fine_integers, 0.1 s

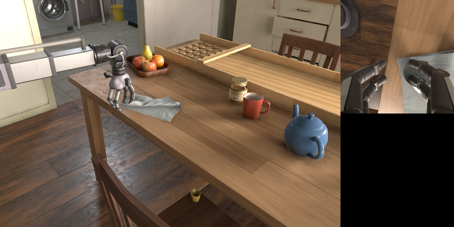R 701 321 781, 0 0 -100, 64 77 0, 46, tips 18 -31 147, 18 31 147, -18 31 146, -18 -31 146. Camera 805 -833 1423, 8 85 -52, 100 -9 0
70095,32050,78077,10729,29499,-18,4587,1833,-3098,14669,1842,3088,14664,-1842,3110,14622,-1842,-3115,14649

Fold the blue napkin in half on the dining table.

69733,31426,78078,10735,29500,-27,4575,1833,-3087,14670,1842,3147,14670,-1842,3162,14631,-1842,-3103,14655
